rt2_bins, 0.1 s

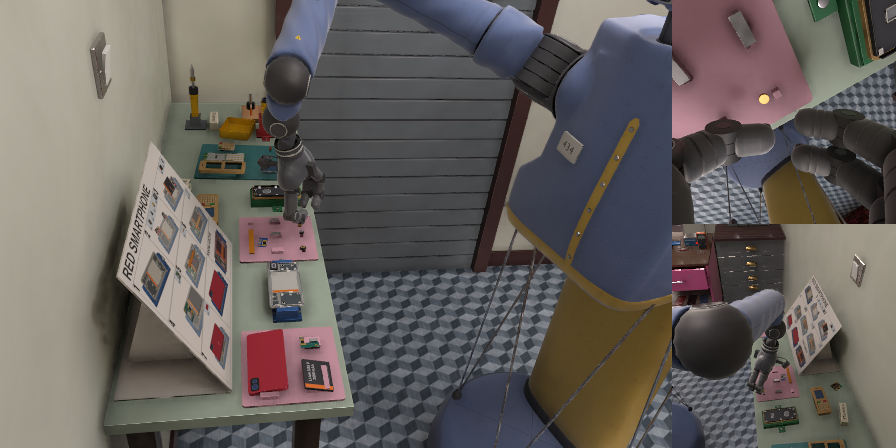R 575 -364 46, -29 -9 -95, -66 -70 27, 13, tips 0 -18 159, 15 17 160, -15 17 160. Camera 998 709 800, -35 -75 -56, -92 38 7

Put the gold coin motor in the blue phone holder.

0 131 128 130 125 125 109 234 128 128 128 128 128 128 128 128 128
